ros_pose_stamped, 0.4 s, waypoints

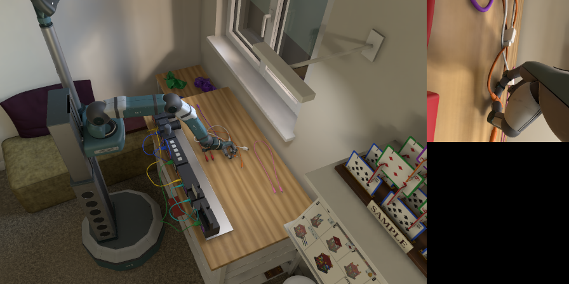R 751 -71 785, 45 -55 -71, 78 63 0, 0, tips 16 36 106, 23 55 108, 6 45 63. Base. Camera 214 -1234 2351, 21 63 -75, 96 -28 4
pose: {position: {x: 0.7514, y: -0.0712, z: 0.7854}, orientation: {x: 0.398, y: 0.834, z: -0.164, w: 0.347}}
gripper: {position: 0.0000}
thumb: {thumb_x: 0.0164, thumb_y: 0.0358, thumb_z: 0.1060}
index: {index_x: 0.0226, index_y: 0.0550, index_z: 0.1076}
middle: {middle_x: 0.0064, middle_y: 0.0451, middle_z: 0.0630}
base: {forward: 0.0000, left: 0.0000, turn_left: 0.000}

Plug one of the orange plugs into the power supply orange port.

pose: {position: {x: 0.7486, y: -0.0594, z: 0.8281}, orientation: {x: 0.391, y: 0.828, z: -0.157, w: 0.369}}
thumb: {thumb_x: 0.0204, thumb_y: 0.0410, thumb_z: 0.1039}
index: {index_x: 0.0208, index_y: 0.0480, index_z: 0.1027}
middle: {middle_x: 0.0064, middle_y: 0.0452, middle_z: 0.0620}
base: {forward: 0.0000, left: 0.0000, turn_left: 0.001}
